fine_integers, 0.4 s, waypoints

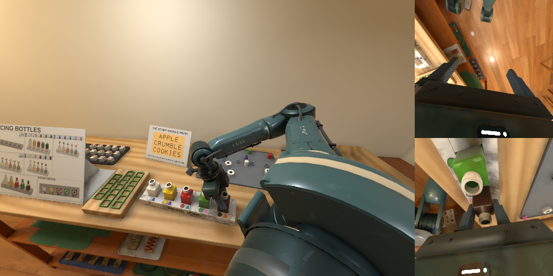R 249 -330 77, -33 -19 -93, 48 -88 0, 39. L 316 156 280, 0 0 -100, 0 100 0, 110. Base. Head -48 31. Camera 89 -67 519, 57 -63 -52, -74 -67 0
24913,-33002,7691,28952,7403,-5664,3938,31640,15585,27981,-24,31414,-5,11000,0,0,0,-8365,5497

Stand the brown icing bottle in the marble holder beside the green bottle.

24908,-33021,6751,28964,7399,-5641,74,31639,15592,27979,-24,31414,-7,11000,-3,1,-3,-8357,5499
